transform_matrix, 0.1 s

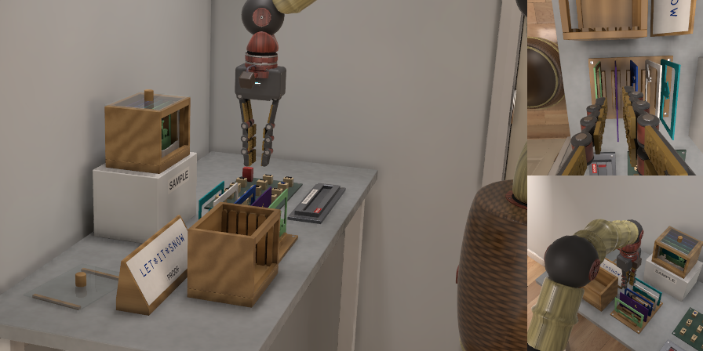R 598 178 212, 0 0 -100, 100 8 0, 19. Base. Camera 12 1742 663, 33 -90 -28, -94 -35 3
matrix: -0.075 0.997 0.004 0.598 0.997 0.075 -0.001 0.178 -0.001 0.004 -1.000 0.212; gripper: 0.019
base: 0.000 0.000 0.000

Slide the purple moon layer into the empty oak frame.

matrix: -0.071 0.997 0.003 0.599 0.997 0.071 -0.002 0.164 -0.002 0.003 -1.000 0.192; gripper: 0.016
